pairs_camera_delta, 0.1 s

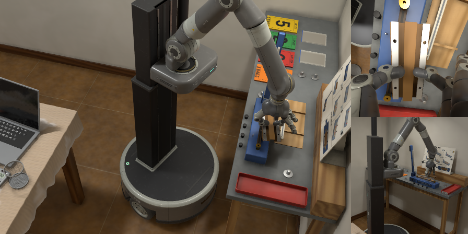R 424 33 1867, 5 58 81, 100 4 -8, 15, tips 0 -22 158, 30 108 170, 0 17 160, -30 100 175. Base. Camera 1495, 2 -67 -74

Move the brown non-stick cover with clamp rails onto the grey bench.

position x=+27 y=+11 z=-11 rotation rx=+0.4 ry=-10.4 rz=-11.3 grip=-15 thumb thumb_x=+0 thumb_y=+3 thumb_z=-2 index index_x=+0 index_y=+1 index_z=+0 middle middle_x=+0 middle_y=-5 middle_z=-3 ring ring_x=+0 ring_y=+0 ring_z=+0 | base forward=+0 left=+0 turn_left=+0.0
